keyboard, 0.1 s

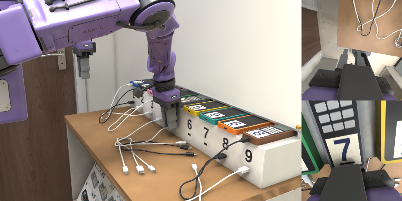R 62 344 930, 15 99 8, 47 0 -88, 15. L -242 215 1099, 0 100 0, 47 0 -88, 26. Base. Camera 387, 0 27 96, 100 0 0

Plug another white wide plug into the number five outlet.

R> z14
